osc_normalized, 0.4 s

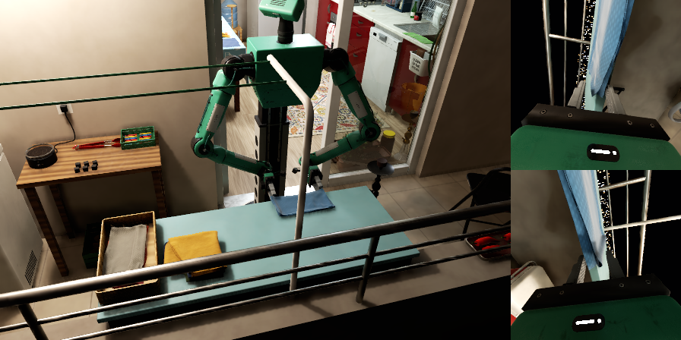R 355 -115 803, 99 -1 -11, 11 0 99, 39. L 350 128 807, 99 -1 -11, -11 1 -99, 39. Base. Camera 1773 -547 2013, -79 19 -58, 23 97 1

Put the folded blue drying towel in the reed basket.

[0.000, -0.001, 0.039, 0.003, 0.007, -0.002, 0.41, 0.016, 0.001, 0.027, 0.000, 0.000, 0.000, 0.40, 0.000, 0.000, 0.000]
